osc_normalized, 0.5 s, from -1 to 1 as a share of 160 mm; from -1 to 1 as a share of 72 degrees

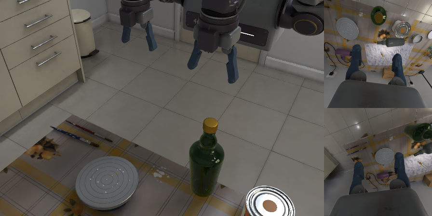R 342 -131 398, -1 2 -100, 2 100 2, 72. L 443 118 455, 0 0 -100, 4 100 0, 72. Base. Camera 931 306 793, -65 -40 -65, -53 85 -1

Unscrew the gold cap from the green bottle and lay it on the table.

[-0.054, 0.100, -0.238, 0.181, 0.114, -0.174, -1.00, -0.082, -0.015, -0.116, 0.001, -0.001, -0.282, -1.00, 0.000, 0.000, 0.000]
